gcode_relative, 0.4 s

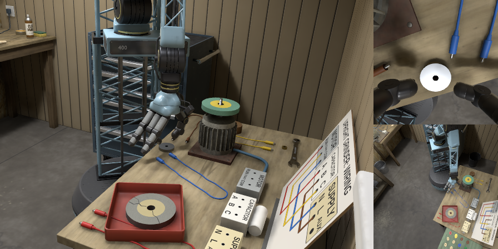R 590 40 36, 0 -1 -100, 49 -87 1, 51, tips 0 -38 161, 30 122 159, 0 36 162, -30 125 157. Base. Camera 1642 -234 575, -87 28 -40, 28 96 7

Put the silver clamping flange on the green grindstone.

G91 G1 X0.1 Y0.2 Z-19.2 A0.0 B0.0 C0.0 S51.3
